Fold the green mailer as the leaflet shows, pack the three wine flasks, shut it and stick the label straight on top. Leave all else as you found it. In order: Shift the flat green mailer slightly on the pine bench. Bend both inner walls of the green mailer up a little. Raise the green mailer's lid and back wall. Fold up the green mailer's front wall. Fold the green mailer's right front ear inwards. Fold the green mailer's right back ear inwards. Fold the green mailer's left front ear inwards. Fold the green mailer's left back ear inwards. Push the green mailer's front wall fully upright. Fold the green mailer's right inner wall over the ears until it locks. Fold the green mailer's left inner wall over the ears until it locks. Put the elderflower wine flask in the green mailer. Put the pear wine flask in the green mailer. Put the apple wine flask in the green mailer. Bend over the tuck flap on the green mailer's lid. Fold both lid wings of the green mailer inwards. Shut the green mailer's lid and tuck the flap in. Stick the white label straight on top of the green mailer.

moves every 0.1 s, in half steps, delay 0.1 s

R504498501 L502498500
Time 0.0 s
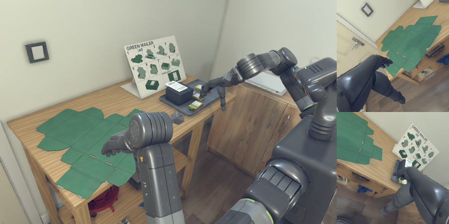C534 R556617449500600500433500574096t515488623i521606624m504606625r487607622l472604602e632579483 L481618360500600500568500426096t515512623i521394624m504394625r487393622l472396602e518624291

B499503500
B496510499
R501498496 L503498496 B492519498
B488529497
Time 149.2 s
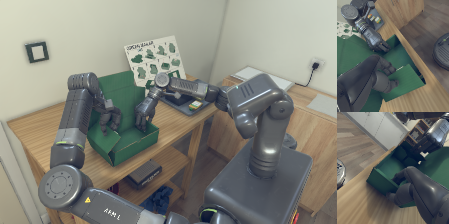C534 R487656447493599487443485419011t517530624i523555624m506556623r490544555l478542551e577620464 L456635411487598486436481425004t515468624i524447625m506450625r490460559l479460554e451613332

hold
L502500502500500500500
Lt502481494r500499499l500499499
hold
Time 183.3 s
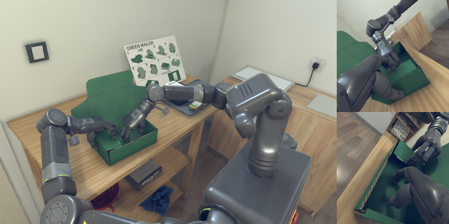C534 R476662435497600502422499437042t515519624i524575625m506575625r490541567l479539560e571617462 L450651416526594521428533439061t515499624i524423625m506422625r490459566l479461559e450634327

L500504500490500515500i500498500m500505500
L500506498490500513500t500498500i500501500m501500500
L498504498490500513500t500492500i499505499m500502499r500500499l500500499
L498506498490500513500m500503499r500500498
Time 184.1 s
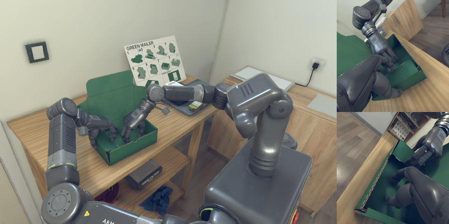C534 R476662435497600502422498437041t515520624i524575625m506575625r490541567l479539560e571617462 L450652416507599507424510436055t515494624i524424625m506422624r490459563l479460557e450628330

Rt501499501 L493516493491498509500
L489518490491500509500
Rt501498500 L489520490491500509500
L488522488491500507500
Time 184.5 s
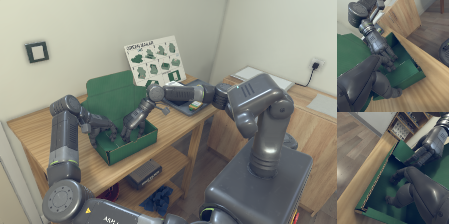C534 R477662435496600502422498437040t515520625i524575625m506575625r490541567l479539560e571617462 L450651415503600504424504435055t515492624i524423625m506421624r490459563l479460557e450626331

Rt501497500 L486524488
L486524488
L486524486
Rt501496501 L486526486
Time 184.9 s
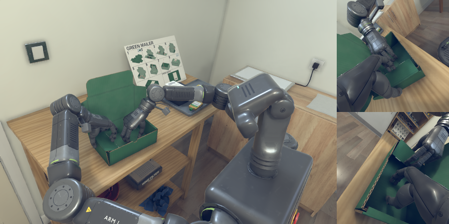C534 R477662435496600501422498437041t515520624i524575625m506575625r490541567l479539560e571617462 L449651415502600503424503436056t515491624i524422625m506419624r490459563l479460557e450626331

hold
hold
Rt502496501
Rt502495501
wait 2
R498500498500500500500t502495502 L498500498500500500500
hold
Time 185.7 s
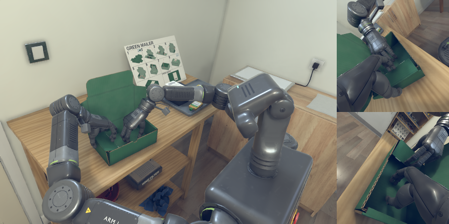C534 R476662435496600501422498437041t515519624i524575625m506575625r490541567l479539560e571617462 L449651415502600503424504436056t515491624i524421625m506418624r490459563l479460557e450626331

hold
hold
Rt500498500
Rt500498499 L495510491495500503500
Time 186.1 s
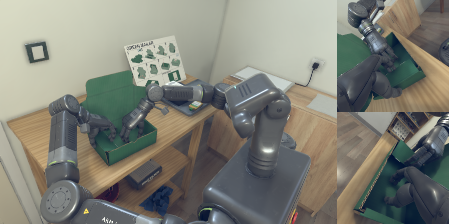C534 R476662434497600502423498437043t516517626i524575625m506575625r490541567l479539560e571616462 L449651415503600504424505436054t515492624i524424625m506422625r490459563l479460557e450626331

L490524486491498505500
L486530484491498507500
Rt499499500 L488528486
Lt500495500i499507500m500507500
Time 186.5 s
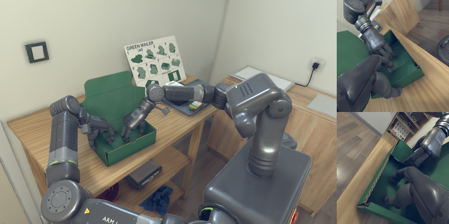C534 R476662435496600501422498437044t516517625i524575625m506575625r490541567l479539560e571617462 L448654413500600500424500435051t515491624i524425625m506425625r490459563l479460557e450627330

Rt498501500 Lt500495500
L502498498498500500500t500494500i500507500m500506500
Rt499501500 Lt500494499i500507499m500506499
Lt500494499i500507499m500506499
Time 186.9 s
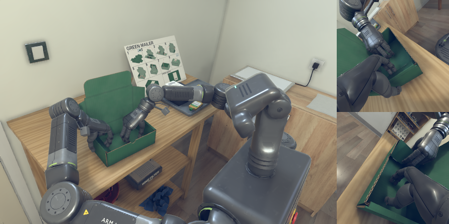C534 R476662435497600502422498437043t515517625i524575625m506575625r490541567l479539560e571617462 L447655413499600499424499435040t515486624i523431626m506431625r490459563l479460557e450627330

R500498498t499501500 L500498498t500495499i500507499m500506499
Lt500496500i500506499m500506499
Lt500495500i500505499
R502498498 Lt500492499i499505499m500504500r500500499l500500499
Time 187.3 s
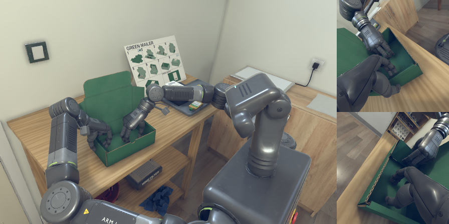C534 R476662435497600501422498437043t515518625i524575625m506575625r490541567l479539560e571617462 L447655413499600499424499435029t515482624i524437625m506437624r490459563l479460557e450627330

Lt500490499i499505500m500504500
Lt501489498i499506499m500505499
Rt501500500 L504498501502500500500t501489498i499507498m500507498r500500499
L506496501502500498500t501488498i499509498m499508498l501500499
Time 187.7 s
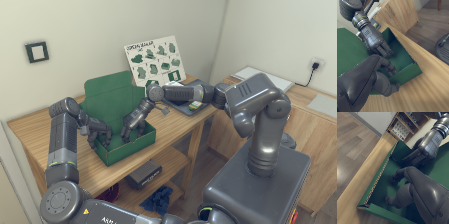C534 R476662434496600501422498437042t514518625i524575625m506575625r490541567l479539560e571617462 L447655413499600499424499435022t515477624i523440625m506440625r490459562l478460556e450627330

L504496501502500498500t501487498m499508498r500499499
Lt501485497i499509498m499508497
L502498498t501482496i499510497m500509496r500499499l500500499
Lt501481495i498511497m500510496
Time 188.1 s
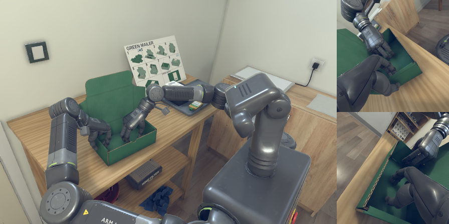C534 R476662434496600501422498437043t515518625i524575625m506575625r490541567l479539560e571617462 L447655413500600500424500435019t515476624i523442626m506443625r490459561l479460556e450627330

Lt501480495i498511496m500511496
Lt501479495i498511496r500500499
Lt502478494i498512496m499511495l500499499
Rt499501500 L503498496t502477493
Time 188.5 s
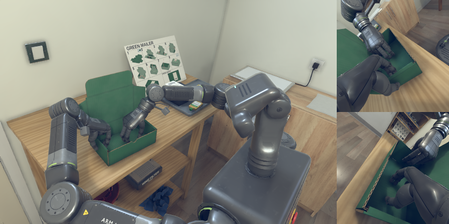C534 R476662434496600501422498437043t515518625i524575625m506575625r490541567l479539560e571617462 L447655413500600500424500435016t515476624i524444626m507444626r490458561l479460555e450627330

Lt502476493i497512495m498512494r499500499
Lt502475492i497513494m498512493
hold
Lt502473491i497514494m499513493r500499499l500500499
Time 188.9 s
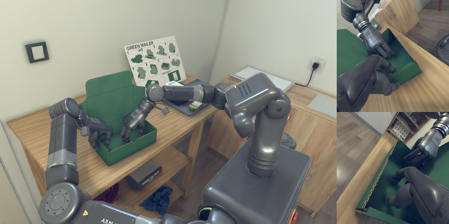C534 R476662434496600501422498437042t515519625i524575625m506575625r490541567l479539560e571617462 L448655413500600500424500435015t516475624i524444626m506444626r490459559l478459554e450627329

Rt500500499 L500498498498500502500
L500498500492500511500t503472490m500514492
L502500502485500520500t503471490i497515494r500500499
L504504503480502521500
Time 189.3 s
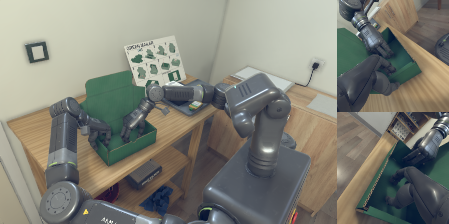C534 R476662434496600501422498437042t515519624i524575625m506575625r490541567l479539560e571617462 L447655413497600498424496435014t515474624i524444626m506445625r490458559l478459553e450626330

Rt500500501 L504506501480500521500t502470489i497515494m496515492r500500499l501500499
L502506498488500514500t502469488i496514493m496515492
L499506496t504468487i496514493
L499506496
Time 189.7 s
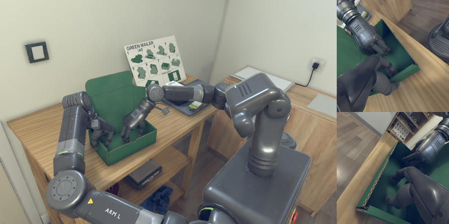C534 R476662435496600501422498437042t515519624i524575625m506575625r490541567l479539560e571617462 L447656413483598486426478437010t515473624i524447625m504447624r490458558l479459552e452622335

Lt505467486m503514492r500499499l500499499
Li496514493m504515491
Lt504467485i496515492r500499499
hold
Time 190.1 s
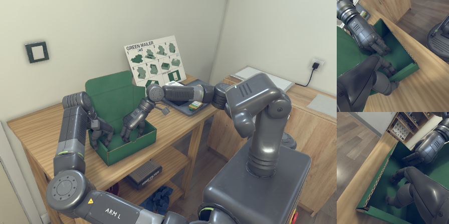C534 R476662434496600501422498437042t515519625i524575625m506575625r490541567l479539560e571617462 L446656413483597486426478437008t516471623i523448624m506447624r490457557l478458551e452622335

hold
L502502498500500498500
Rt500500499 L501496496508506489500
L499490494515510480500
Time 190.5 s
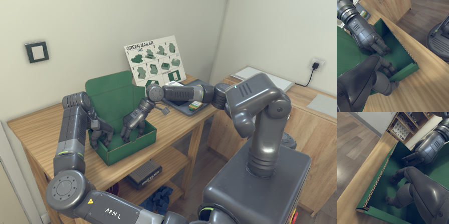C534 R476662434496600501422498437042t515519625i524575625m506575625r490541567l479539560e571617462 L446656413483598486426478437007t516471623i525448624m504448624r490457557l478458551e452623335

L497486493518508479500
L497486493518504479500t502469487i494516492r500500499
Ri499500500 L499488496518500479500
Rt500500501 L499492496518500477500
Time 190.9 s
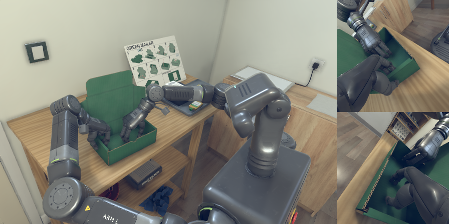C534 R476662434496600501422498437042t515519624i524576625m506575625r490541567l479539560e571617462 L446655412498600498420497440006t517469622i527447624m504449623r490456556l478458551e451626332

Ri499499500 L497492493518500477500
L497492493516500476500t500468486i491517491
L497492495516500478500
Rt500499500 L498494498513500480500e501510494
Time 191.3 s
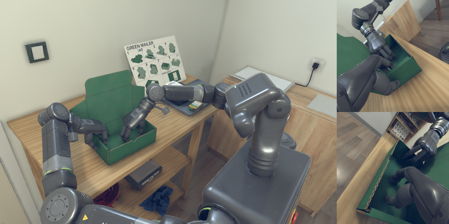C534 R476661434496600501422498437041t515519624i523575625m506575625r490541567l479539560e571616462 L446654412514598511422518440006t517470623i526448624m504450623r490456556l478458551e450631329

L500494498508498487500i497516492
hold
hold
Rt500499500
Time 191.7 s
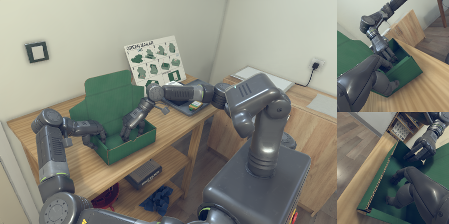C534 R476661434496600501422498437041t515519624i523575625m506575625r490541567l479539560e571616462 L446653412522596517424528442006t517471623i525449624m504450623r490456556l478458551e450632327

Ri501501500 L502500498t499471488i494514493m501510493
Rt500498500 L502508498t498479493i495510495m501507496
L502516498t497485496i495508497m502505497
L502514498t496489497i497506498m503504498
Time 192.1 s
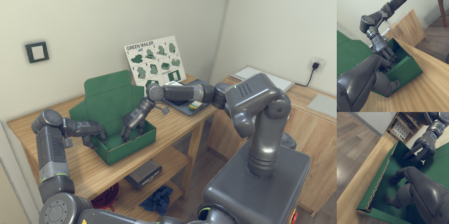C534 R476662434496600501422498437042t515519624i524575625m506575625r490541567l479539560e571616462 L446654412522596517424528442006t517471623i525449624m503450623r490456555l478458551e450633327

Lt496491498i498504498m501500499
Rt500501500i499500500 Lt496493498i499503498m500499500
L500512500498500498500t496494498
Lt496495499i500503499
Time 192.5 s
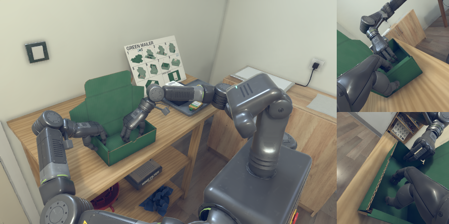C534 R476662434496600501422498437043t515518624i524576625m506575625r490541567l479539560e571617462 L446654412522596518424529442009t516472623i523448624m506448624r490456555l478458551e450633327

L500516500t496496499i500502499
L500522500m501500500
L498528498t497496499
L498532498t500496499i500502500
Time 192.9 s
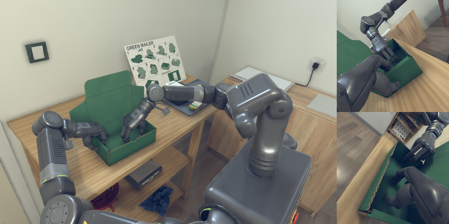C534 R476662434496600501422498437042t515518624i523576625m506575625r490541567l479539560e571617462 L446654412522596519424529442010t515473624i523447624m506448624r490456555l478458551e450634327

L500536498m499501500r500501501
L500538498
L498538498r500501502
hold
